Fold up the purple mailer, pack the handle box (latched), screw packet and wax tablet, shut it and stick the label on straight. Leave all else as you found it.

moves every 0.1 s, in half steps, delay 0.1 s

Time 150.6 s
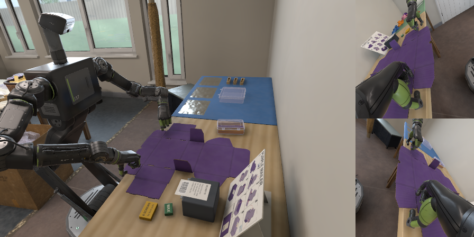C527 R438657443507599508567489573025t516519606i517575608m506543574r490540566l479539559e358586388 L467658531501599490492510599026t516481607i516425608m506456574r490459566l479461560e415622612

hold
hold
R502516501 L498516499
R502530501 L497530497
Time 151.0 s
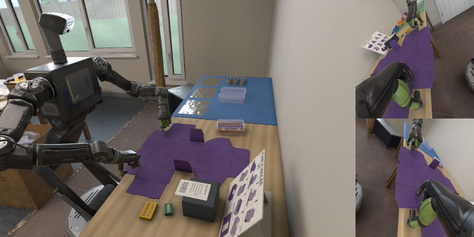C527 R438657443508599508567489573025t516519606i517575608m506543574r490540566l479539559e358586388 L467658531501599489492511599026t516481607i516425608m506456574r490459566l479461560e415622612

R502522505 L495522491
R504506511 L494506489
R502500514 L492498488
R502498514 L494498489
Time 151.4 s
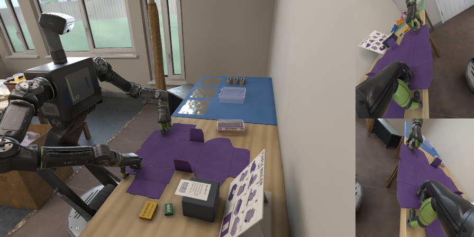C527 R439662445507599508567489573025t516519606i517575608m506543574r490540566l479539559e360588389 L467662529501599490492510599026t516481606i516425608m506456574r490459566l479461560e414624611

L496500494t500501500
R499498506500500500500
R500498504 L497500497
Lt501499500
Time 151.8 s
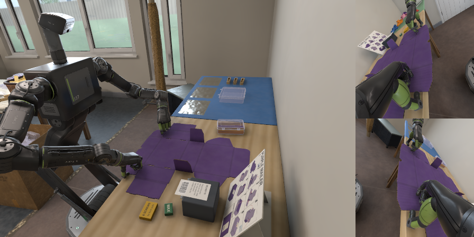C527 R439662445507599508567489573026t516518607i517575608m506543574r490540566l479539559e360589389 L466662528501599490492510599028t515483607i516425608m506456574r490459566l479461560e415624610

L498500499
R497500497 L499502506
R494504489 L502504514t502498499
Re498494499
R499502502 L497502501
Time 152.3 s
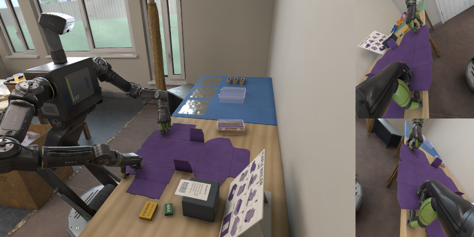C527 R439662444507599508567489573025t516519606i517575608m506543574r490540566l479539559e360589389 L467662529501599489492511599025t517480606i516425608m506456574r490459566l479461560e415624611

R502502510 L495502491
R501502512 L494502489t500501501
R499502511
L495502496
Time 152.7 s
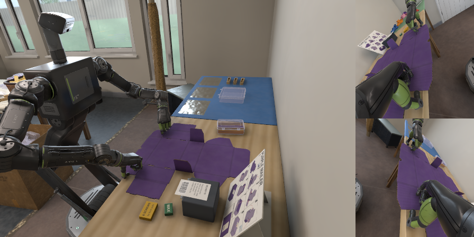C527 R439662445507599507567490573026t516518606i517575608m506543574r490540566l479539559e361588389 L466662528501599490492510599026t517481606i516425608m506456574r490459566l479461560e415624610

hold
R499502506
R499500506t502501500 L497500497
R501490507 L496492494
R500478509 L496482494
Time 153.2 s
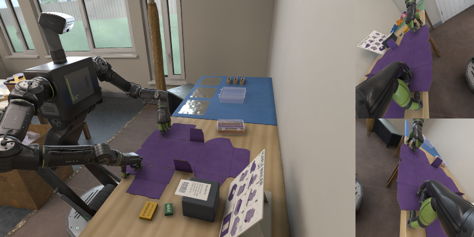C527 R439662445507599507567490573026t515518607i517575608m506543574r490540566l479539559e361588389 L466662528501600490492510599027t516482607i516425608m506456574r490459566l479461560e415624610

R501470512t502501499 L494472493
R500468513t502502498 L493466490
R502464519 L491464485t502498498
R505460522t503503498 L490462478t502497498
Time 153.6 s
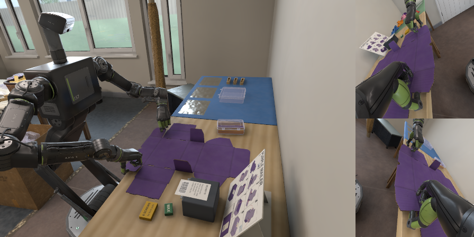C527 R440656446507599507567490573027t515516607i517575608m506543574r490540566l479539559e361586388 L466656527501599490492510599028t515484608i516425608m506456574r490459566l479461560e416623610

R506460529 L488462473
R510464535t502502499i500499499 L485464465t503496498
R511470543503498499500t502503499i500500499 L483470459497498501500t503496498
R512476545505498498500t501501500i500499500 L481478454494498504500t501498499i500501499
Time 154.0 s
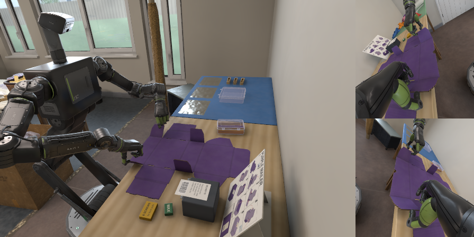C527 R442647452508599508567489573026t516518606i517574607m506543574r490540566l479539559e363584388 L464648522502599490492510599027t516482606i516425608m506456574r490459566l479461560e420622608

R510484546512500497500t500504500i500496499m500500499r500500499l500500499 L481486454486500507500t500496500i500505499m500500499r500500499l500500499e497522472
R510492544520502494500t500504500i501495499m500500497r500500498l500500498e511510505 L481494456480500506500i501505498m500500497r500500498l500500498
R510504544526502492500t500505500i501494499r500500497 L480506458477500507500t500496501i501505499r500500497l500500497
R509514542526500492500t501504500i501495499m500500497r500500497l501500498 L481518460476500509500t500496500i500505499m500500497r500500497
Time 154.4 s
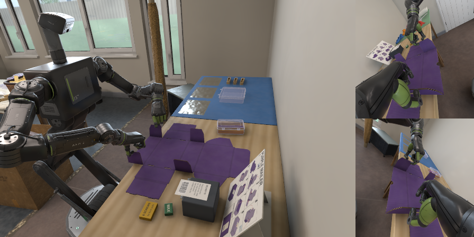C527 R444643462511598518566479572019t517523605i517570606m506543572r490540564l479539558e367585390 L460643512498598479491521597019t516476605i517429606m506456572r490459564l479461558e420625603

R507524538523500493500t500504500i500495499m500500497l501501498 L485528466476500509500t500497500i500505499m500500497r500500497l500499498
R506524534521500492500m500500497r500501498 L487524470477498507500t501497500m500500497r500499498l500499498
R505526528519500493500t500501500i500499500l500501499 L488526474480498506500i500501501
R504528526516500494500t500501501i500499501m500501500 L488528479485500504500i500501501m500500501r499500500l501500500
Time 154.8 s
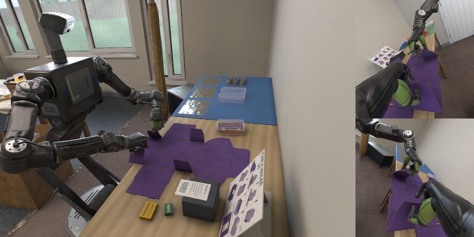C527 R447648470516593534565464567011t517528605i518565606m506543569r491541561l479540556e367592392 L457649504492593463488536593012t517472605i518435605m506456569r490459561l478460555e414631600

R503528521509500495500t500501501i500498501m500500501r499500500 L490526484490500502500t500498500i500502500r500500501
R502524514t501503500i501496500 L492522488t500497500i500504500m500500501r500500501
R501512507t501499501i500501501m500500505r500498503l500498503 L496514494t501496499i501504499
R500500504t500495502i499505501m500500505 L499496497501500498500t500503502i499497502m500500505r500500502l500500502
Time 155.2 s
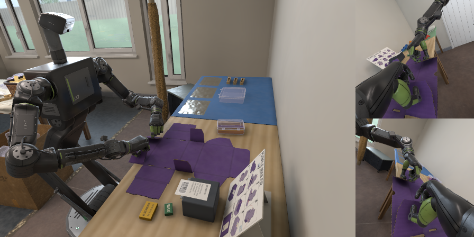C527 R448654474518590539564459565008t517530605i518562606m506543569r490541561l479540556e367600395 L456654500490590458488541590008t517470605i518437606m506456570r490459562l479460556e410634597

R500480500497502503500t500494502r500499503 L506454501505500498500t500505502m500500502
R499462497492502503500t499492501i499506500l500500501e519450487 L516416503510500498500t500507502i499494501m500500502
R502454496489502504500t499493500r500501501l500501501 L535412514511500496500t500505501m500500502r500500502l500500502
R502454496491502505500t499491501i499506500r500501501 L554430527511500496500i500497500
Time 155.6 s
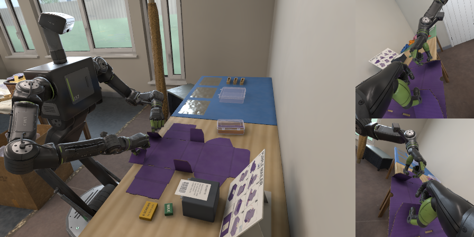C527 R448649473517592536565462566019t517523607i517569607m506544574r490539565l478538559e370595394 L459643501492592462489537592015t517474607i517433608m506456572r490459563l479460558e416631597

R503454497491502505500t500494499r500501501 L571456542511500496500t500501500
R506456496489500506500t500496499i499505500 L580480550511500496500i500498500r500501501l500501501
R512460492489500506500t500500499 L583494554511500496500
R520466489491502505500t499498502i499505502 L585500554511500496500t499502500i499498500
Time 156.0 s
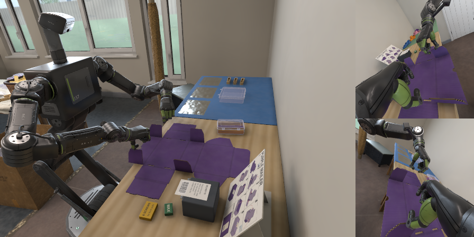C527 R449640472513595529567470568028t517516607i516575607m506544574r490540566l478539559e373586392 L475636511495595470490529595018t517476607i517430608m506457575r490459565l479461560e427623597

R531480486491502505500 L577506562511500496500
R536492484489500504500t499496504i499505506 L568514568511500496500t499503500i499498500
R537502486489500504500t499496504 L555524576511500496500i500498500
R537510486491502505500t500496505i500505507 L544534582511500496500t500502500i500498500
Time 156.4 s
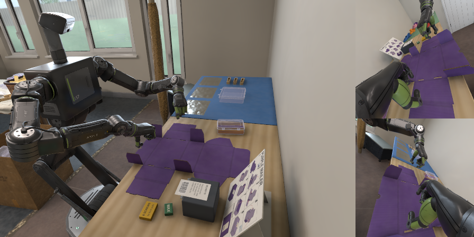C527 R457637468510597521569478569034t515513610i515581612m506544574r490540566l478539559e378583393 L492638525497597478490522597022t516479607i517428608m506457575r490460566l478461560e433616598

R535514485491502505500t500497505 L537540583511500494500i500498500
R535514485490502502500t500498505i500504506e532496517 L531544576511500496500t500502500i500498500
R535516485490502502500t500496507i500503505e535498520 L522552558511500496500
R533520486489502504500i500503505e532502521 L513556534509500495500
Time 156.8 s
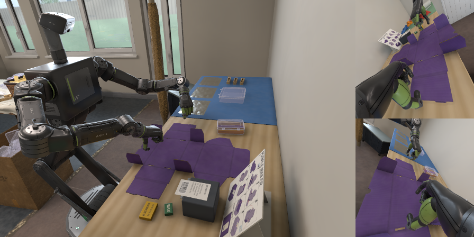C527 R465640465507599515570485569041t515509616i515586619m506544574r490540566l478539559e384583397 L500648542499599485491515598025t517481607i517425608m506457575r490460566l478461560e433614601

R528526487489502504500t500495506i500503505e529508522 L505548513506500496500
R523532489489500504500t499496504i500504503e526508521 L499532502505500498500
R514536493491500505500t500496503i500504502e524508520 L496514498
R508538497492502503500t502497501i500503500
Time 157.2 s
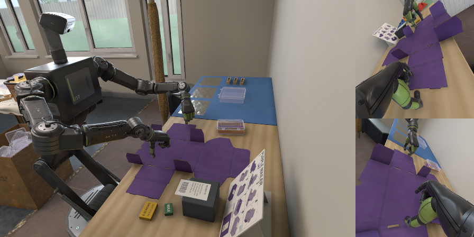C527 R471647462503600507571493570049t515503624i515592625m506544574r490540566l478539559e391584402 L502658546501599490491510599026t517481607i517425608m506457575r490460566l478461560e433615601

R501536498492502503500t502495500i500503500
R497530501492502503500t499495500i500503500
R497520501
R499514502496500500500t499499500
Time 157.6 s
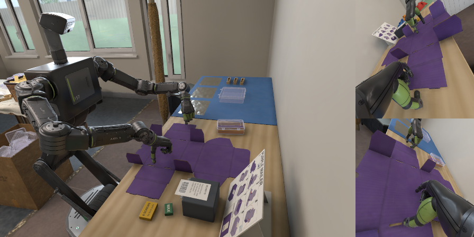C527 R472655462500600501572499569057t515498624i515596625m506544574r490540566l478539559e394586405 L502658546501599490491510599026t517481607i517425608m506457575r490460566l478461560e433615601

R498516499
R498520499
R496522498
R495526497 L498498499
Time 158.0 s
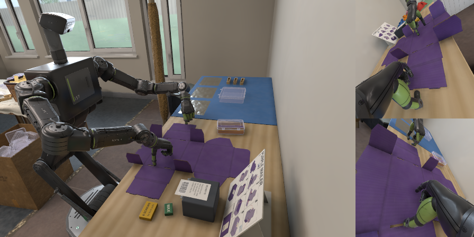C527 R472657462501600500572499569058t515496624i515595625m506544574r490540566l478539559e395588406 L502658546501599490491510599026t517481607i517425608m506457575r490460566l478461560e433615601

R495528497
Ri500502500
Rt500502501
Rt500503501i500503500
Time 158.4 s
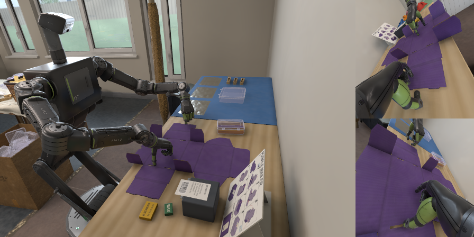C527 R472657462502600501572498569058t515495624i515594626m506544574r490540566l478539559e395588406 L501658546501599490491510599026t517481607i517425608m506457575r490460566l478461560e433615600

Ri500504500
Rt500504501
Ri500505499
Rt500504501 L501500498
Ri500504499
Rt500508501i500497501m500500499r500500499
Rt500512501i500492501m500500497r500500497l501500497
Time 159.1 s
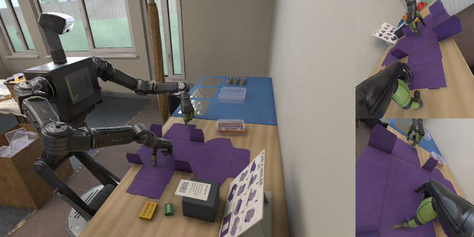C527 R472657462501600500572499569058t515496624i515594626m506544574r490540566l478539559e395588406 L501658546502599490491510599026t517481607i517425608m506457575r490460566l478461560e433615600

Rt500511501i500493501
Rt500513502i500491501m500500497r500500497 L503510497
Ri500492501m500500497r500500497l501501497 L506528496
Rt500512502i500494501m500500497 L505530494
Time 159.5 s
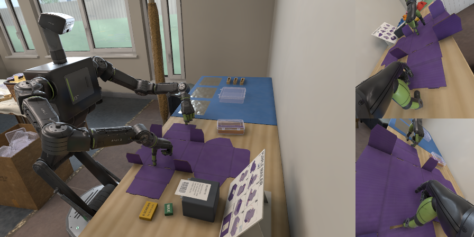C527 R472657462502600501572498569058t515495624i515594626m506544571r490540562l479539556e395588406 L502660545501599490491510599026t517481607i517425608m506457575r490460566l478461560e433615600

Rt500513501i500492501m500500497r500500497 L501516489
Rt501516501i501489501m500500497r500501497l500500498 L495508487
Rt501519501i501486501m500500497l500500498 L494506484t500501500
Rt501518501i501487501m500500497r500501498l500500498 L495506487
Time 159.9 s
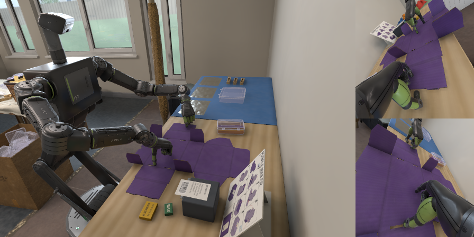C527 R472657462502600500572498569058t515496624i515594626m506544567r490541559l479540553e395588406 L502662544502599490491510599025t516481606i517425608m506457575r490460566l478461560e433616598

Rt501515502i501489501m500500497r500501498l500501498
Rt500512502i500492501m500501498
Rt500509501i500495500r499501499
Rt500508501i500496501r499501500 Lt502500501
Rt501510501i501493501 L498506495
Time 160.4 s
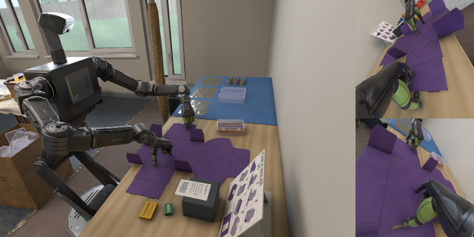C527 R473657462501600500572499569057t515497625i515593626m506545563r490542556l479541551e395588406 L502662543502599490491510599026t515482606i517425608m506457575r490460566l478461560e433617598

Rt501509501i501495501r500501500 L497506492
L497506492
Ri500494500 L497506492
Ri500495500
Rt500508501m500500501
Rt500506501i500497501r500500501l500500501
Rt500504501i500499501m500500503r500499502l500500502 L497500492t502500500
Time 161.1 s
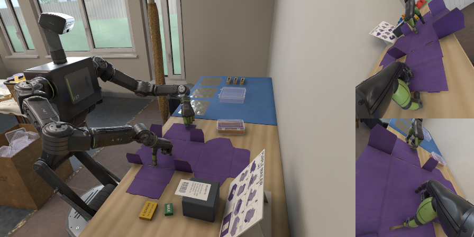C527 R473657462501600500572499569057t515497624i515593626m506545564r490543557l479541551e395588406 L502662543502600490491510599027t516482607i517425608m506457575r490460566l478461560e433617597

Ri501500500m500499504r500499503l500499503 L497492492
Rt500503501i500501500m500499504r500499504l501499503 L497484492
Rt500508501i500497500 L497478492t503498500
Rt500509501i500496501m500500499r500500499l501500500 L496476489t503498499
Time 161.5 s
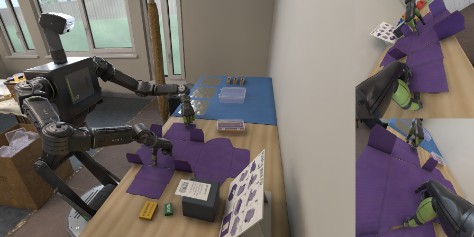C527 R473657462502600500572499569057t515497625i515593626m506544568r490542561l479540554e395588406 L502660542502600490491510599028t516483607i517425608m506457575r490460566l478461560e433616598

Rt500510501i500495501m500501498l500501498 L495474487
Rt500509501m500500497 L494472484t503497499
Rm500501498r500501498 L492470479t503497498
Rt500511501i500493500m500501498r500501498l500501499 L492470474t503496498
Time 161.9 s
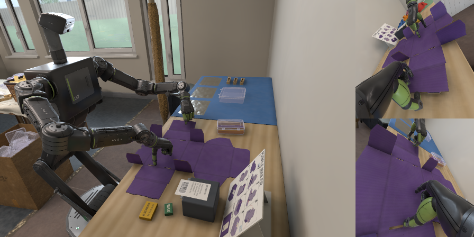C527 R473657462502600500572498569056t515497625i515593626m506544566r490542559l479541553e395588406 L501655541502599490491510599028t516484608i517425608m506457575r490460566l478461560e434615599

Rt501512501i501492500m500501498r500501498l500501498 L489474471
Rr500501498 L488476468
Rt501510501i501494501 L486476463t503496498
Rt501508501i501497501 L487484466
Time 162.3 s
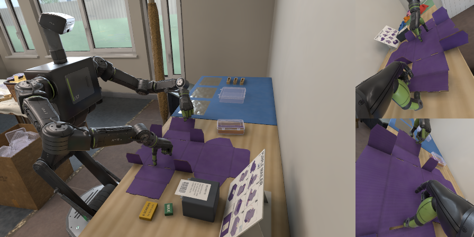C527 R473657463502600500572499569057t515496624i515593626m506545564r490543557l478542551e395588406 L500648538502600490491510599027t516483607i517425608m506457575r490460566l478461560e435614599

Rt500506501i500498501m500499501r500499501l501499501 Lt503496499
Rt500505501i500499500m500499503r500499503l501499503
Rt500503501i500499500m500499504r500498504 Lt502499500
Ri500501500m500500504r500499504l500499503 L496512489
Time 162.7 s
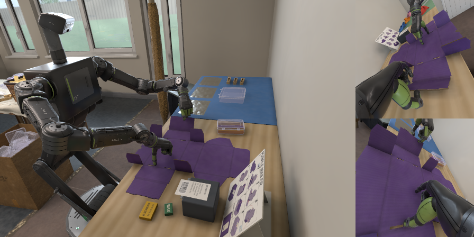C527 R472657462501600500572499569057t514497624i515593626m506544565r490542558l479541553e395588406 L499645535502599490491510599025t517480605i517425608m506457575r490460566l478461560e436614598

Rt501502500m500500504r500499503l500499503 L501510503
Rm500500503r500499503l500499503 L507508528
Rt501504500i501499500 L514516546497500501500t501500501
Ri500499500 L518534552493500501500t498502501
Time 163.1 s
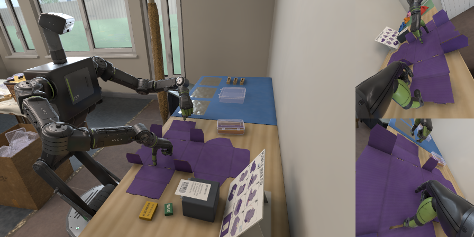C527 R473657462501600500572499569056t515497624i515594626m506544570r490541563l479540556e395588406 L500647539501599490492510599024t519479605i517425608m506457575r490460566l478461560e435613599

Rt500503501 L513552539492500503500
Rt500502501i499500500 L508558517492500503500
Ri500501500m500500501 L499550497495500502500t499501500
L494530484497500501500
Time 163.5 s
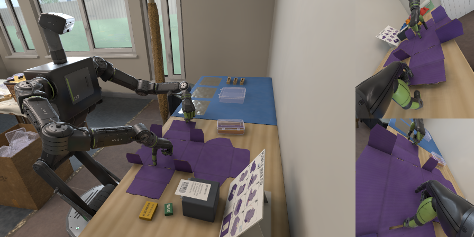C527 R473657462501600500572499569057t515497624i515593626m506544570r490540563l479540557e395588406 L503658546499599484491516598026t517481606i517425608m506457575r490460566l478461560e434615599

Rt500502500m500500501l500500501 L493512477
Rm500500501r500500501 L491504472503500499500
Ri500502500 L491500476505500498500
Rm500500501 L497498488
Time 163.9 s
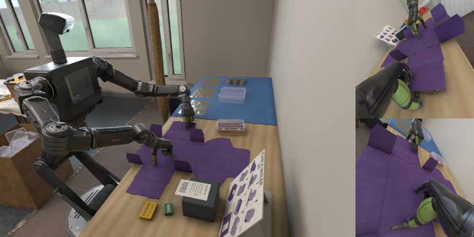C527 R473657462502600500572499569057t515497624i515593626m506544572r490540564l478540558e395588406 L501661541499599484492516598026t516482606i517425608m506457575r490460566l478461560e433617597

hold
L501498498
Rm500500501r500500501
Rl501500501 L500480496503500499500
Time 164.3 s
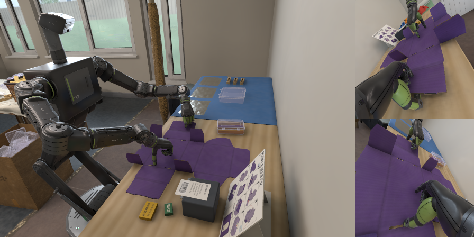C527 R473657462502600500572499569057t515497624i515593626m506544572r490540564l478540558e395588406 L501661540500599485491515598026t516482606i517425608m506457575r490460566l478461560e433618597

L497448492508500497500
L494424484510500498500
L493414472
L490416460
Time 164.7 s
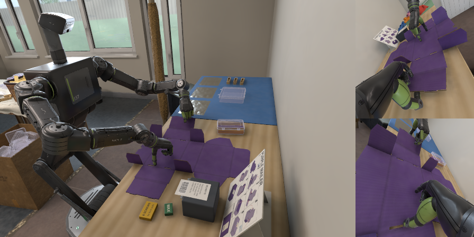C527 R473657462502600501572498569057t515497624i515593626m506544573r490540565l479540559e395588406 L500649538501599490492510599026t516482606i517425608m506457575r490460566l478461560e434615598

L483418446
L481434445497500501500
L483452450492500503500
L485466456487500505500
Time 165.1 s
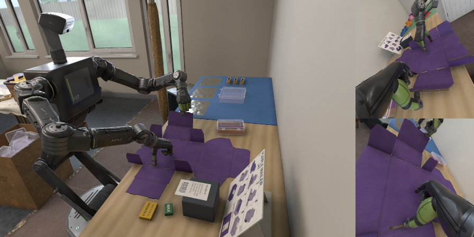C527 R473657462502600501572499569057t515497624i515593626m506544573r490540565l479540559e395588406 L496633528501599488492512599027t516482607i517425608m506457575r490460566l478461560e438612596

L485468456487500505500t500499500
L482468443481500507500
L476468423473500510500
L470478411468500512500
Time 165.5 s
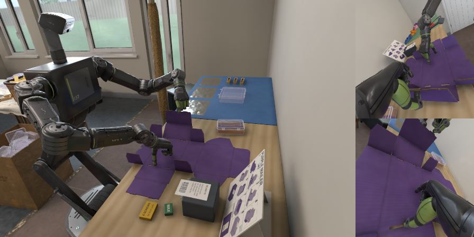C527 R473657462502600500572498569057t515497624i515593626m506544573r490540565l479540559e395588406 L492626516496597475491524597026t516482607i517425608m506457575r490460566l478461560e439613591

L468490406466500513500
L471504414469500510500t501500500
L477518430475498506500
L481524445481498507500
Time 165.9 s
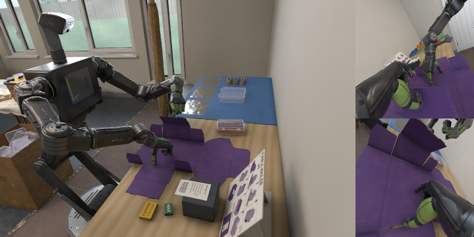C527 R473657462502600501572499569057t515497624i515593626m506544573r490540565l479540559e395588406 L485624496489588454488545588026t516481606i517425608m506457575r490460566l478461560e437620582

L482526448481500507500
L480538442479500508500
L478560437472500509500
L482558448474500508500t500501500
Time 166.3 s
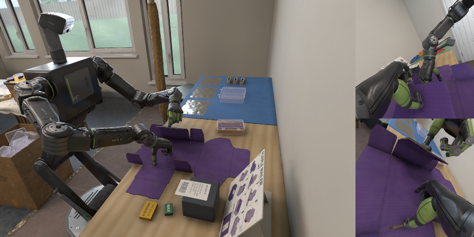C527 R473657462502600500572499569057t515497624i515594626m506544573r490540565l479540559e395588406 L481631483484579440485558580025t517481606i517425608m506457575r490460566l478461560e431626574

L492530474
L501484498505498498500
L506438511521500492500t499501500
L507416519527500490500t498505502i499496501
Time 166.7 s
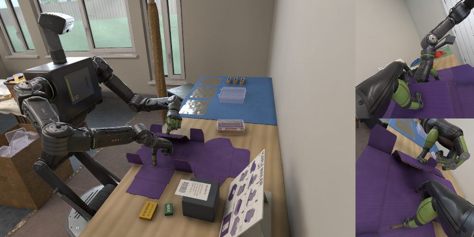C527 R473657462501600500572499569057t515497624i515594626m506544573r490540565l479540559e395588406 L479633478483576437484561578026t517482606i517425608m506457575r490460566l478461560e427630569

L507426519524500491500t498506502
R491514496 L507440519519500493500t499504502
R493486497 L509442519518500495500t501500501
R491466481t500507501i500493501 L507466519517500497500t500501503i499497504
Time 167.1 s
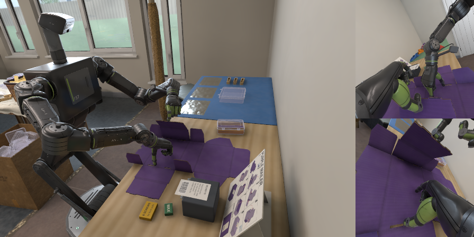C527 R472657462500600500572500569056t515499624i515596626m506544573r490540565l479540559e395588406 L481618483488587451487547587033t515487608i516421609m506457575r490460566l478461560e437621573

R487456452503498497500t501517501i501483501m500500498r500500498l500500498e470476469 L500508520516500494500
R479464431t501526500i501475500m500500497r500500497 L495540520518498495500t500503505i500496506
R479472426503498497500t500498499i500503499m500500502r500500501l500500501 L496550518517498497500i500497504
R481478425503498497500t499492496i499508494 L499552517517498497500t500504507i500496507
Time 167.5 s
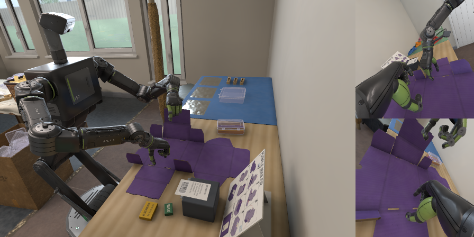C527 R469650451501600501571498570027t516518625i516575627m506544571r491540563l479540557e389584400 L482622488491593463488536593037t515489613i515417614m506457575r490460566l478461560e439618576

R480484425503498497500t500494498i500507499m500500502 L501552518518498495500
R478488424503496497500t500510499i500489499m500500497r500500498l500500498 L500552520518498495500t500504507i500496507
R475494425t500499497i500499493m500499500r500500501l500499500 L500552520517498497500t500503505
R474498427501498498500t500497493m500500501e465500484 L499550517517498497500t500504505i500496504
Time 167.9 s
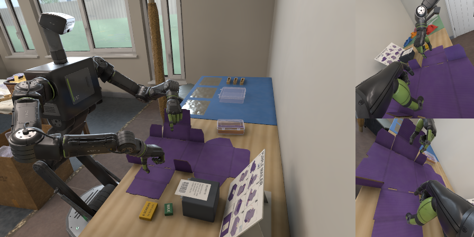C527 R465647434504600504570494571032t515514623i515579625m506544572r491540564l479539558e379584394 L483634492495597476487524596045t515493620i515411622m506457575r490460566l478461560e438619579

R473500426502498496500i500506492l500500502e463502485 L500552515518498495500t501502503
R473506426503498497500t500501491i500499492e467508489 L499554511518498495500t502505501i501496501
R474512427503498497500t500504491i500496492e475508493 L498556508519498498500i500498501
R478524442t500506491i500495493 L498550504517498497500t499505500i500497500
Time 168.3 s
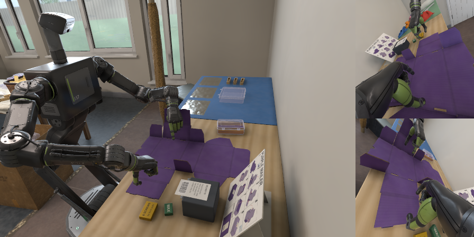C527 R459648417506600506569492572037t516511614i515581613m506544574r490540566l479539560e370585391 L483646495498599489486511598051t516498624i515407625m506457575r490460566l478461560e437620580

R486538467501498498500t500504497i500498500 L499542502513498495500i500498500
R493540486501498498500t500508498i501493499m500500498r500500498l500500498 L497534501511498496500t498503500i500498500
R497530497501498498500t500503499i500497499m500499500r499500500l500500499 L497524501507498499500
R499518502t500506499i501495498m500500499r500500499 L499518502504500500500t500501500
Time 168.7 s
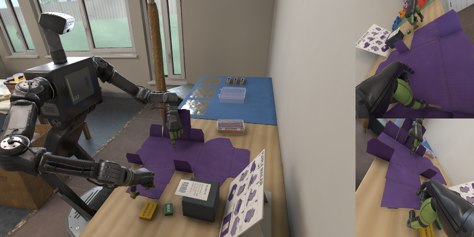C527 R457656410507599508567490573026t516518608i516575609m506544573r490540566l479539559e368589391 L483655495500600499485501599057t515502624i515404625m506457575r490460566l478461560e436621578

R500506504t501499499i500501499m500500501r500500501l500500501 L499520502
R498500504 L499520502
L497528505i500499500
L497532505
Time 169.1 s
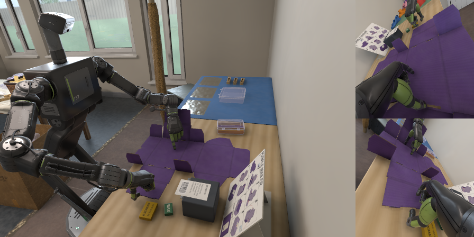C527 R457658410508599508567489573025t517519607i516575607m506544574r490540566l478539560e369590392 L483657495501600499485501599058t515503624i515405626m506457575r490460566l478461560e435622577

L497532505
Li500497500
Lt500498501
Li500496499
hold
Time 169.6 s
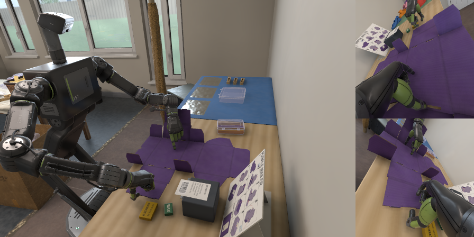C527 R457658410508599508567489573026t517518607i516575607m506544574r490540566l478539560e369590392 L483657495501600498485502599058t515504624i515406626m506457575r490460566l478461560e436622577

Lt500497501
R504500502 Lt500492501i500502501m500500499l501499499
Lt500489501i500507501m500500497r500500497l501500497
R504500502 Lt500490501i500506501
